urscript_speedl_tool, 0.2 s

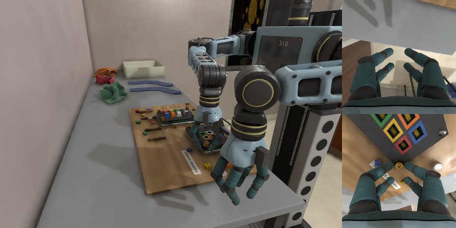R 114 347 564, -1 100 -5, 95 0 -31, 22, tips 18 -19 131, 19 19 131, -19 19 131, -19 -19 131. L 139 311 323, 0 100 0, 91 0 42, 22, tips 19 19 131, 19 -19 131, -19 -19 131, -19 19 131. Base. Camera 403, 0 39 92, 100 0 0

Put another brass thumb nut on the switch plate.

speedl(in_tool([0.081, -0.039, -0.088, -0.05, 0.01, -0.38]), a=5) # right
rq_move(205) # right
set_thumb([0.000, 0.000, 0.000]) # right
set_index([0.000, 0.000, 0.000]) # right
set_middle([0.000, 0.000, 0.000]) # right
set_ring([0.000, 0.000, 0.000]) # right
speedl(in_tool([0.049, 0.008, -0.010, 0.00, 0.00, 0.00]), a=5) # left
rq_move(206) # left
set_thumb([0.000, 0.000, 0.000]) # left
set_index([0.000, 0.000, 0.000]) # left
set_middle([0.000, 0.000, 0.000]) # left
set_ring([0.000, 0.000, 0.000]) # left
set_base([0.000, 0.000, 0.00])
